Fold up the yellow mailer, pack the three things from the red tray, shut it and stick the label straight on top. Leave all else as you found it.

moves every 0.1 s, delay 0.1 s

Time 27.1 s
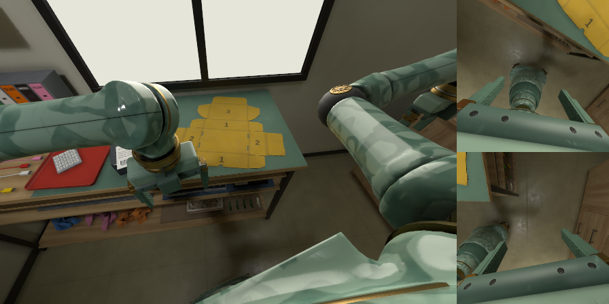C550 R629590341500600501592500538110e561558327 L472591293500600500592500538110e403538272 E478550

hold
B501501496
B505503484
B509506469
R500500500 L500500501 B513508455
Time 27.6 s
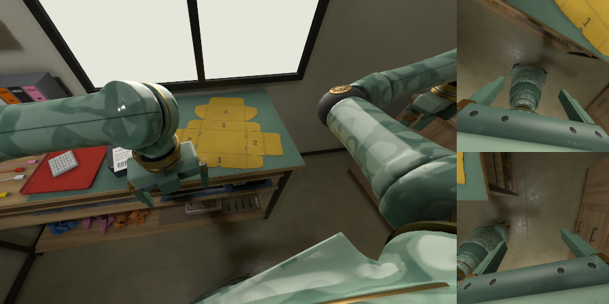C550 R629590341500600501593499538110e560558328 L472591293500600500592500538110e403538271 E478550

R500500500 B517510443
B519511434
B520512430
B521512429
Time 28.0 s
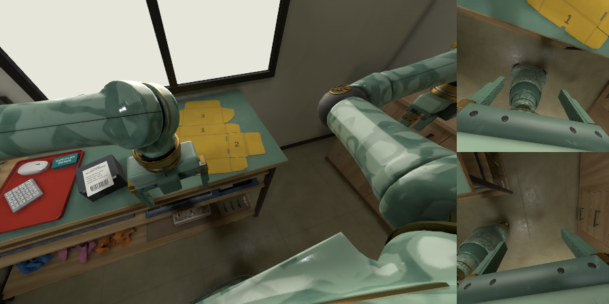C550 R629590341500600500593499538110e560558328 L472591293500600500592500538110e403538269 E478550

B521512432
B518511438
B515509449
B511507461
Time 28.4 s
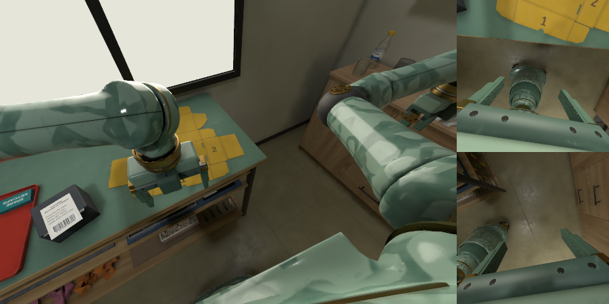C550 R629590341500600501593500538110e560558328 L472591293500600500592500538110e403538269 E478550

B507504476
B503502490
hold
hold
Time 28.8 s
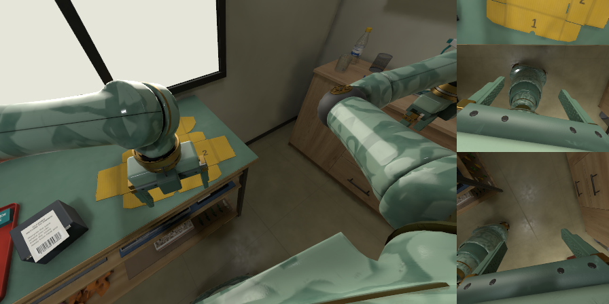C550 R629590341500600501593500538110e562558327 L472591293500600500592500538110e403538272 E478550

hold
hold
L480493511501500500470
L460487523
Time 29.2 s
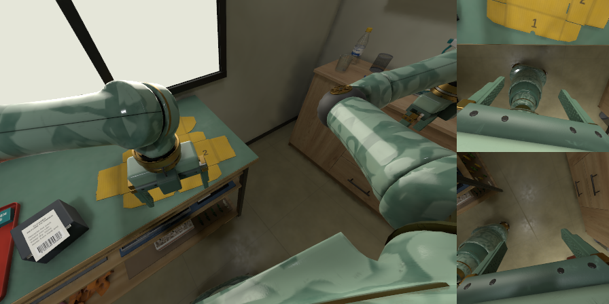C550 R629590341500600501593500538110e561558327 L471590294500600500592500538105e403538272 E478550

L451485527502500501500
L451485527e478499482
L453485527502500501500e482501484
L453485527502500501500e484500485
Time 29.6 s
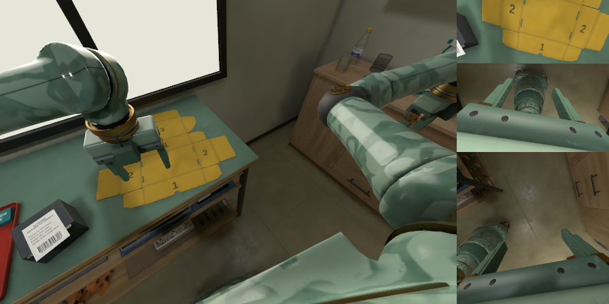C550 R629590341500600501592500538110e561558327 L450584306499600502592500538080e393536265 E478550

L452485527502500501500
L452485528502500501500
L453485528502500501500
L457486525502500501500
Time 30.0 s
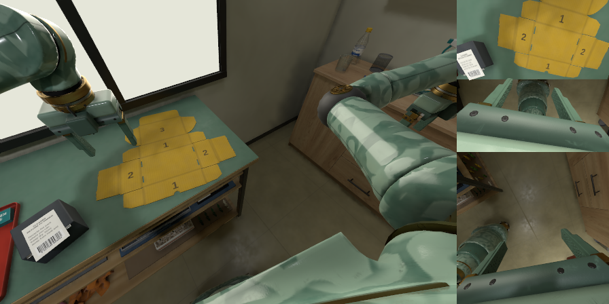C550 R629590341500600501593500538110e562558327 L429577318499600505592499538080e387536259 E478550

L473491515
L491497505
hold
hold
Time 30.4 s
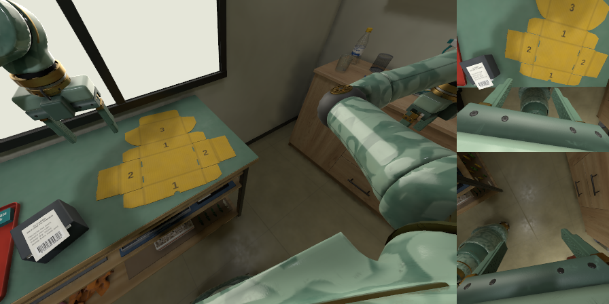C550 R629590341500600501593499538110e562558327 L419574323498600506592499538080e386535258 E478550

hold
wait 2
L501499499
hold
hold
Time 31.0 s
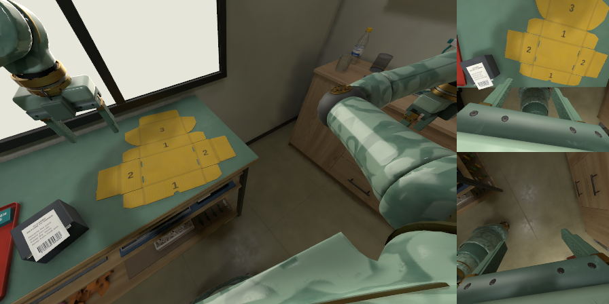C550 R629590341500600501593500538110e561558327 L420574323498600506592500538080e386535258 E478550

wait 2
R500499499499500499500
R500497499498501498500
R500495500497502497500
R500494500495502495500
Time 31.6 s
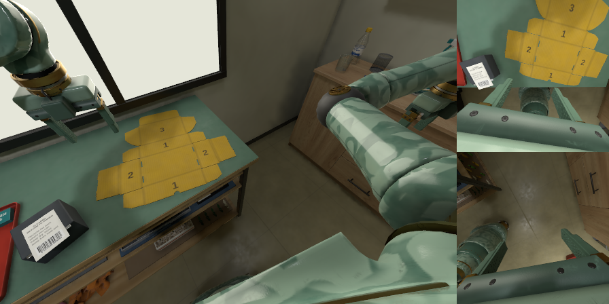C550 R629589341502600499593498537110e561559327 L420574323498600506592500538080e386535258 E478550

R500493500494503494500
R499490500493504492500
R498488500491505490500
R498486502491505488500e490505499
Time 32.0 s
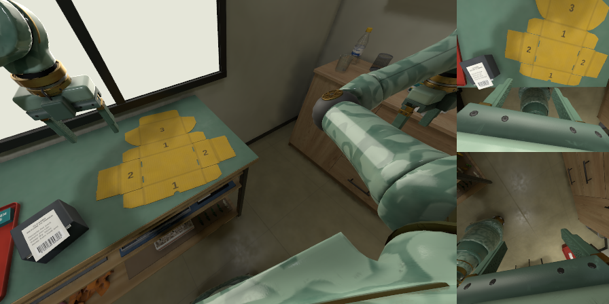C550 R629586341513598488594492533110e559560327 L420574323498600506592500538080e386535258 E478550

R497483503491506485500e489505498
R495480503490506483500e488508497
R492478505490507481500e488510496
R490475507491507478500e487511496
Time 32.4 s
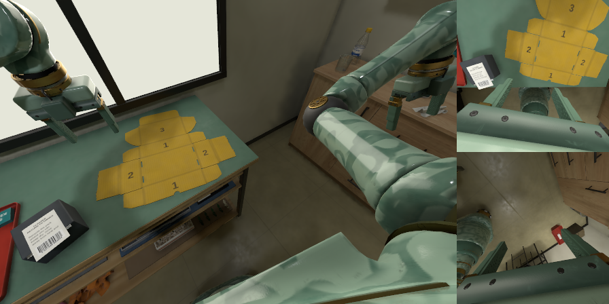C550 R627578343533590472593474526110e555563326 L420574323498600506592500538080e386535258 E478550

R487472509492507474500e485512495
R482470511494506471500e484513494
R476467514496505469500e483513492
R469465516498504467500e482514491
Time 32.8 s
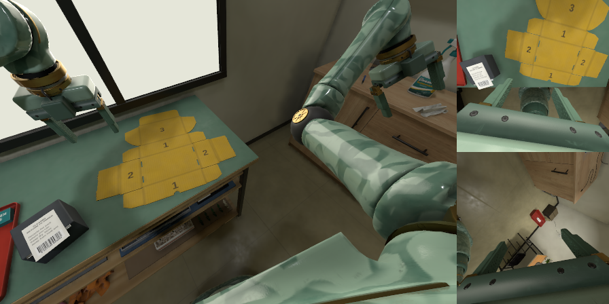C550 R620565347562567459578441522110e548568324 L420574323498600506592500538080e386535258 E478550

R462464517501502463500e481515490
R453463519504500461500e480516488
R443463520508497459500e480516486
R434464518511493457500e480517484
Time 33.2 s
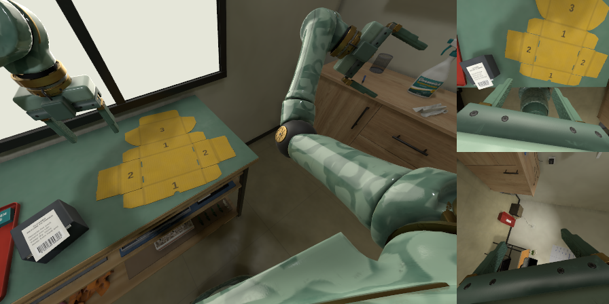C550 R601549356588525459534408516110e540574319 L420574323498600506592500538080e386535258 E478550

R425463514515490455500e482518483
R419462508519487454500e486518484
R415461500522484452500e492517485
R414460490525481450500e501517487
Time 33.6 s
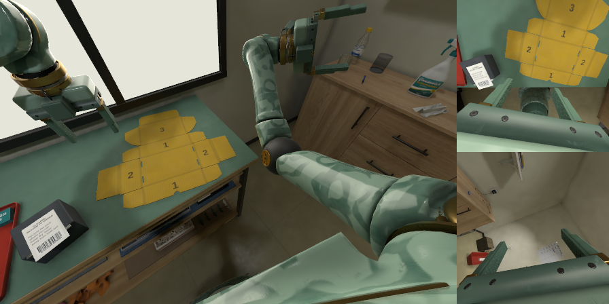C550 R568533361592470474467406491110e532582313 L420574323498600506592500538080e387535258 E478550

R414461479527480448500e511516491
R413466470526480445500e522516496
R408475463520484441500e533515499
R409489465508499445500e541512500
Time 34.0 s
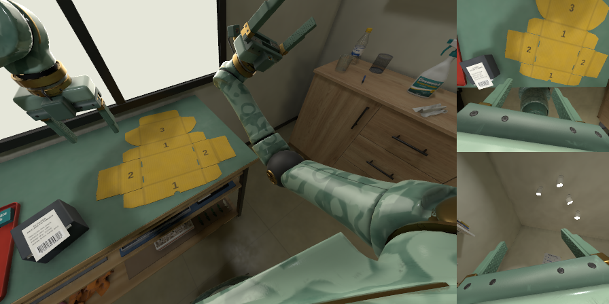C550 R529518351553419475423466446110e536589308 L420574323498600506592500538080e387535258 E478550

R423499479495522458500e539508501
R443502497489543474500e531505500
R459500511490554485500e524503500
R471498519492557490500e518501501
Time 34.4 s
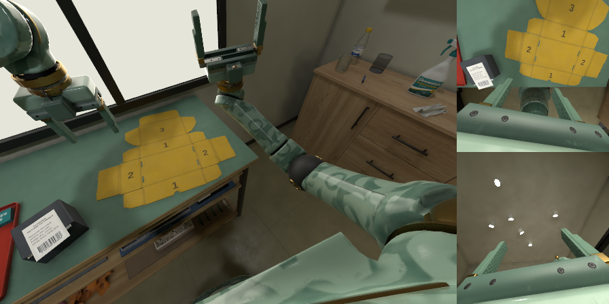C550 R498518345494403478402510481110e550593308 L420574323498600506592500538080e386535258 E478550

R478498523495557491500e515501500
R483499525497556489500e513500500
R484501526499555487500e512500500
R485504526502553484500e511500500
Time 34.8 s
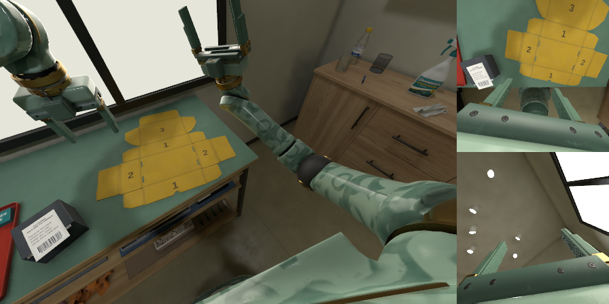C550 R488518355469405500423525558110e556593308 L420574323498600506592500538080e386535258 E478550

R485507525504550480500e511500500
R485511525506549477500e511500500
R486514523509546474500e510500500
R487517521511543471500e511500499
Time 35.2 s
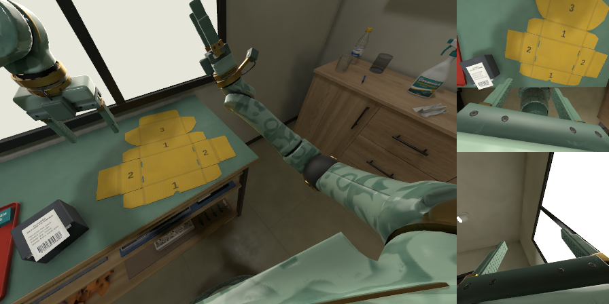C550 R481522365450416523490532594110e560593308 L420574323498600506592500538080e386535258 E478550

R487520519513540468500e511499499
R486523515515536465500e510499500
R486527512517531463500e510498501
R483531508518525459500
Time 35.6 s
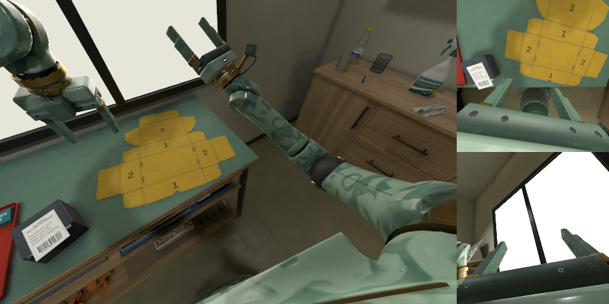C550 R474532373433439542553500585110e564593308 L420574323498600506592500538080e386535258 E478550

R479534502517518457500e508493505
R475534494512508459500e506489508
R469534483503496463500e503483514
R467532474490488470500
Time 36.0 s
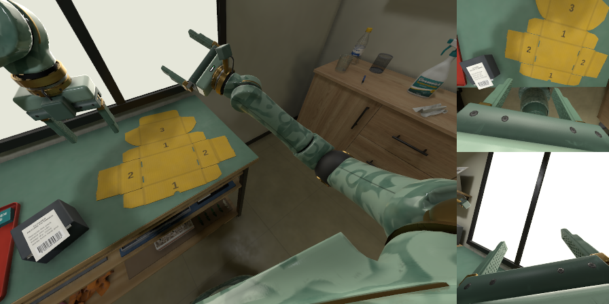C550 R464547372415476547552449568110e567591310 L420574323498600506592500538080e386535258 E478550

R468529466477485475500
R475526463468487479500e497463524
R484525465464492481500e499460523
R495523470465497481500e499462519
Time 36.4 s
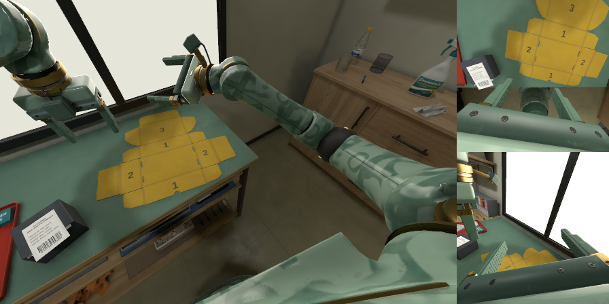C550 R452560358407522528520465592110e566579319 L420574323498600506592500538080e386535258 E478550

R503521474468502481500e498464516
R509519478470505481500e499465513
R515518481473508480500e499466511
R519516485477511480500e499468509
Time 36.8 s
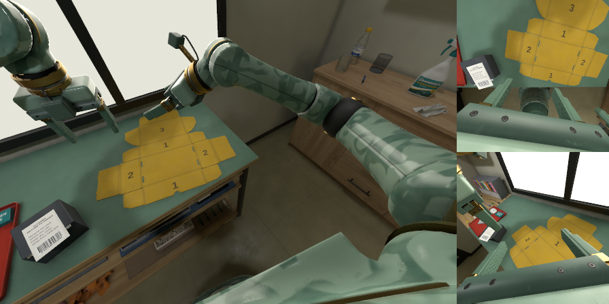C550 R454570347419557513520505598110e566564325 L420574323498600506592500538080e386535258 E478550

R523515488480513480500e500469507
R526512490482514480500e501470505
R529509493485515481500e501472504
R529507495487516482500
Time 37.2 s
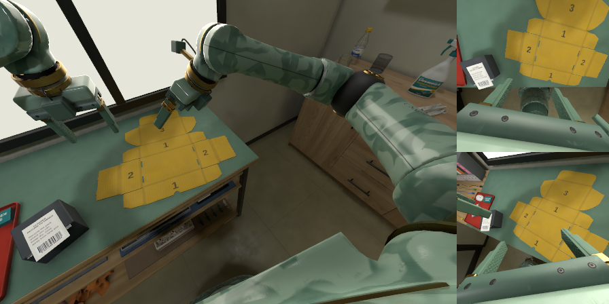C550 R464576342441581508543523587110e566551328 L420574323498600506592500538080e386535258 E478550

R529504497489517483500
R529501498492516484500
R529500499493516485500
R527499499495515487500
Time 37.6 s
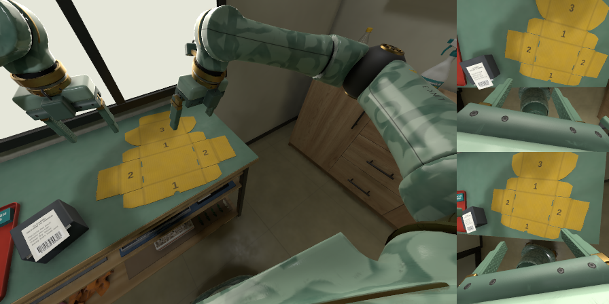C550 R477577341465593506568521571110e567540329 L420574323498600506592500538080e386535258 E478550

R525498500496514488500
R523497501497513489500
R521496501498512490500
R519495500498510491500e502488498
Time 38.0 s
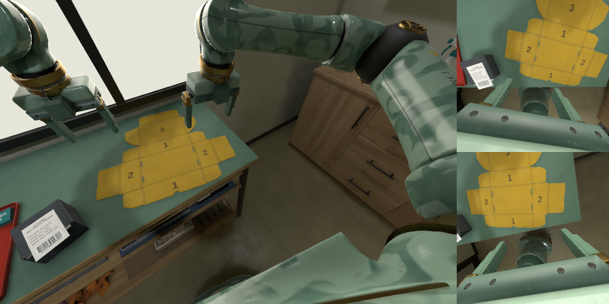C550 R488577341483598507584511554110e569532328 L420574323498600506592500538080e386535258 E478550

R517495500499509493500e500493499
R514497500499508494500
R511498500499506495500
R508496500500505496500
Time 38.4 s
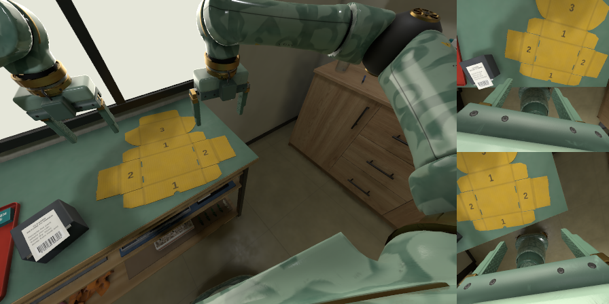C550 R495575341494600506591503542110e570528328 L420574323498600506592500538080e386535258 E478550

R506497500
R504498500500502499500
hold
hold
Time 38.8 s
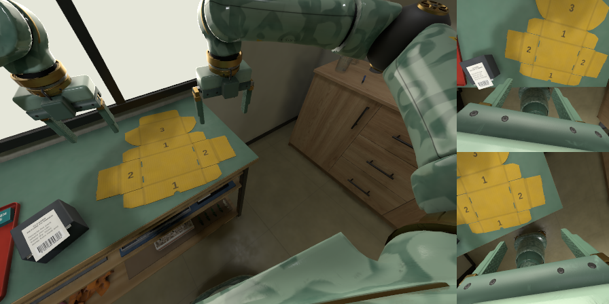C550 R497574341497600506593500538110e570525327 L420574323498600506592500538080e386535258 E478550

hold
hold
hold
R500499498
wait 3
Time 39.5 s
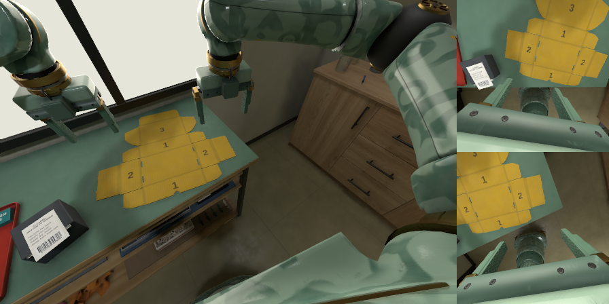C550 R497574341497600506593500538110e570525327 L420574323498600506592500538080e386535258 E478550

R500502500 L500502500
R500508500e500502501 L500507500e499500500
R500515500e500505502 L500515500e497501500
R500521501e500510503 L500522500e495505501
R500523501e500514504 L500524500499500500500e495510502
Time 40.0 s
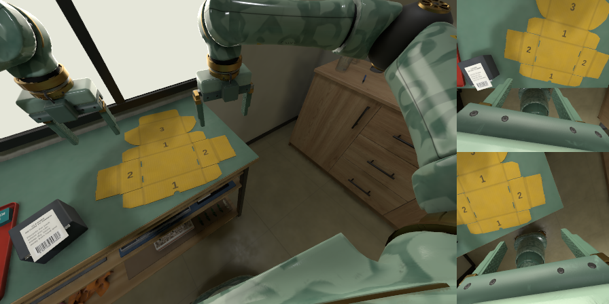C550 R497576341497600506593500538110e570525327 L420576322498600506592500538080e386534257 E478550

R500521500e500515505 L500521500e495512503
R500519499499500500500e500516505 L500519500e495513502
R501519499e500516505 L500519499e495513502
R500519500e500515505 L500519499e495514502
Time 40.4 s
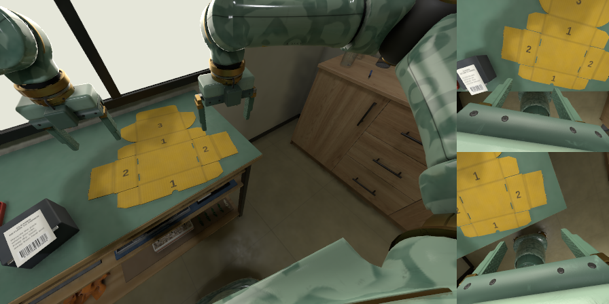C550 R499577337497600506593500538110e572522325 L421577319498600505592500538080e385529255 E478550

R500517500e500514505 L500517500e495513502
R500518499e500515505 L500519499e495514503
R500519499e500516506 L500519499e495514503
R500520499e500516506 L501519499e495514503
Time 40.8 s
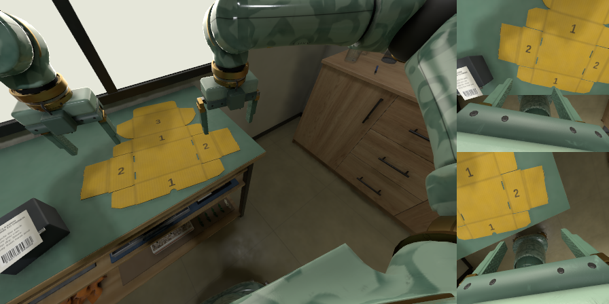C550 R500576333497600505593500538110e574520324 L423577315498600505592500538080e385527252 E478550

R501519499e501515505 L501518499e495513503
R501514499501500500500e501513504 L500515498e495511502
R501507498e501507503 L500507498501500500500e496505500
Le499499500
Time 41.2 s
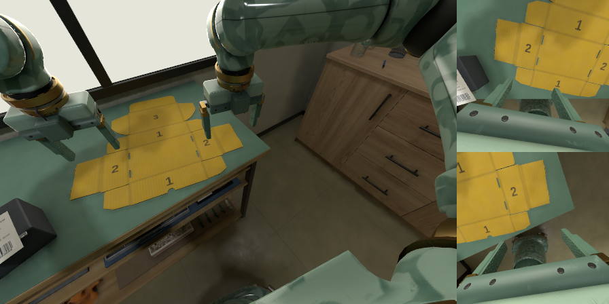C550 R502575329497600506593500538110e576517321 L425575310498600506592500538080e384523248 E478550

hold
L501499499
hold
hold
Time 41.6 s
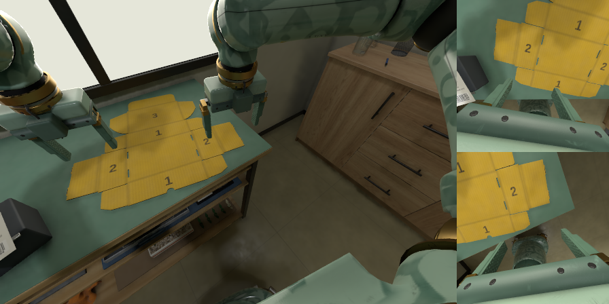C550 R503573327497600506593500538110e576515321 L425573309498600507592500538080e384520247 E478550

E505498
E526491
E558480
E589470
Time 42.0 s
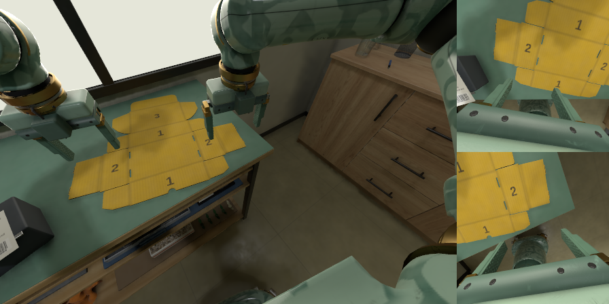C550 R506573327498600506594500535110e579515318 L428573311498600507593500536080e385520250 E480550

E608463
E607464
E587470
E554482
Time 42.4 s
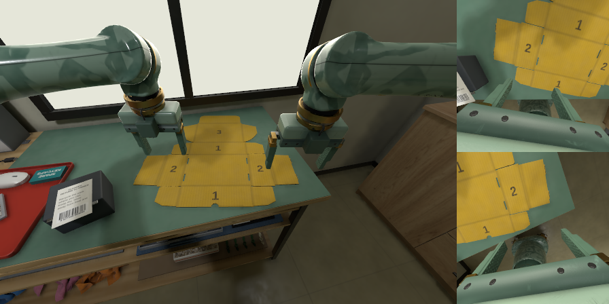C542 R544576316500600507600500495110e608518278 L466576332501600507600500495080e403523293 E503542

hold
hold
hold
hold
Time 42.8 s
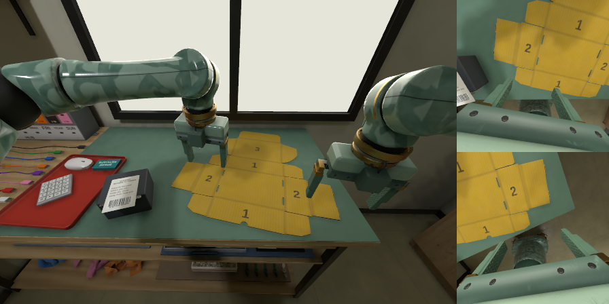C538 R559578306501600507597500477110e615520257 L486578336502600507597500477080e416525310 E514538

hold
hold
R490508493504500502460 L512511509502500500500
R481518486507500505460 L524522518504500499500
R479522483508500507460 L529527521504500499500
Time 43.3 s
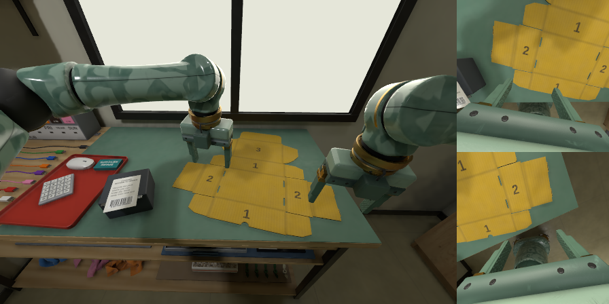C538 R557580304500599510597503476077e616520257 L490581339502600508597500477080e419526311 E514538

R478522483509500507460 L529527522505500499500
R477522483509500506460 L529527522505500499500
R478521484508500506470 L529527522505500498500
R479521484508500507500 L528527522505501498500
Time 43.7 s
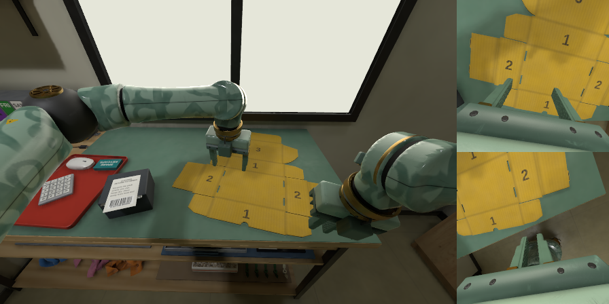C538 R547590296491597523596515477004e618527256 L502593349503599514597501477080e431534315 E514538

R480519485507500506500 L526527520505500498500
R485514488505499505500 L521527517504500499500
R490509492504499503500 L514527514
L508526509
